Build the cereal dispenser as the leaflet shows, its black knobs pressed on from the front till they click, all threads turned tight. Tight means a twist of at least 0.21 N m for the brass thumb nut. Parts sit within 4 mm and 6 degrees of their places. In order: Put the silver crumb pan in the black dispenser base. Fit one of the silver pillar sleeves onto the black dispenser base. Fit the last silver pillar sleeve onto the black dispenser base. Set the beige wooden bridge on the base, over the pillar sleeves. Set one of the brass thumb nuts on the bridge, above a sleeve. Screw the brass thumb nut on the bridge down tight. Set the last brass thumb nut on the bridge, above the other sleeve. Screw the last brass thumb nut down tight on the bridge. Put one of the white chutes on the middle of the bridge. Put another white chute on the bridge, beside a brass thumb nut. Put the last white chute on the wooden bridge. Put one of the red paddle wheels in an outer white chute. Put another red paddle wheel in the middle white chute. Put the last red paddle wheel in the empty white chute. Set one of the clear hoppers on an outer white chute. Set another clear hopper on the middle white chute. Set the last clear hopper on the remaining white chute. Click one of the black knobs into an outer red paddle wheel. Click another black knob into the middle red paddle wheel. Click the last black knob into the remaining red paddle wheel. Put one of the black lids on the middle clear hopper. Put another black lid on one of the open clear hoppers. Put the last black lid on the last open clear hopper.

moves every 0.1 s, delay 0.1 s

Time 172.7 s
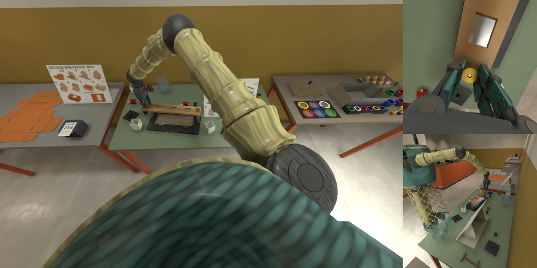C557 R398682430498600500476500403027e481552379 E466557

R503499501500556500500
R503499501499557499500e484491488
R503499501499558499500
R503499501499559499500
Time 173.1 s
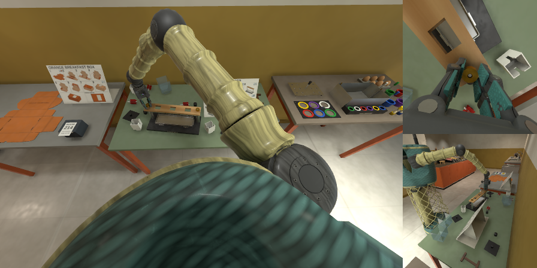C557 R398683430498600500411498455027e474548374 E466557

R503498501500559500500e483494488
R502498501500558500500
R503498502500558500500
R502498502500559500500
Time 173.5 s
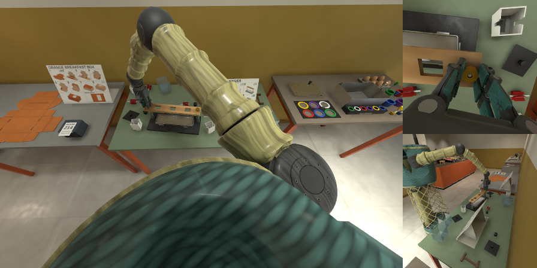C557 R398683430498600500409498541027e467546368 E466557

R502498502500558500500
R502498502500556500511
R502498502500537499500
R502498502500512499500
